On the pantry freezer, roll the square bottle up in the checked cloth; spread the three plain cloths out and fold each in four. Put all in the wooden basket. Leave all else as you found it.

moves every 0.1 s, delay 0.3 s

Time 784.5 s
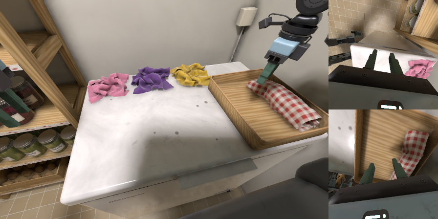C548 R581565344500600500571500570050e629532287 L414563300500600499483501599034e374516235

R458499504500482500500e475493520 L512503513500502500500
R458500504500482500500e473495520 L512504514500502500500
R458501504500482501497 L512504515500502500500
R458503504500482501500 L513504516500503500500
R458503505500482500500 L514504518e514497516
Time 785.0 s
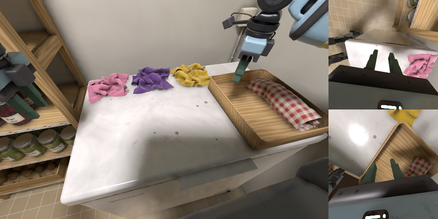C548 R559564345500600500543500590040e617529298 L420564307500600500487500599031e379515243

R458504505501483500500 L514506519501502500500
R458505505501483500496 L513506520500503500500
R458507505500483500500 L513507521
R458506505500484501500 L514506521501502500497
R458507505500484501500e463498510 L515507521501502500497
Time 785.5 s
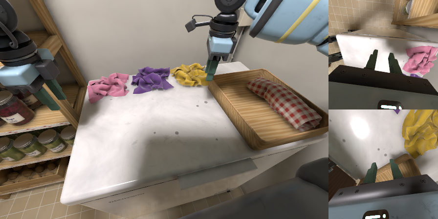C548 R536566347500600500510500600037e600527308 L427567316500600500491500600031e386515252

R459508505501484500497 L514507522500502500500
R459508505501484500500 L514508523500502500500
R459509506500485500500 L514507523501502500500
R462509505500486501500 L514507521501502500500
R467508504501488501500 L512506519500502500500
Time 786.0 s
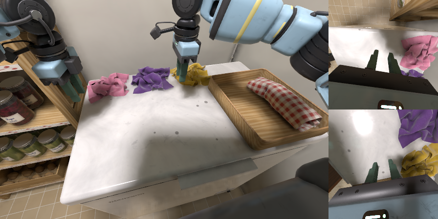C548 R515569350500600499481501598030e580527314 L434570327500600500495500600028e396517262

R474506503501491500500 L509504515
R482504502501493500497 L507503510500501500500
R491502502500496500497 L503502505
R497500501 L501501502
hold
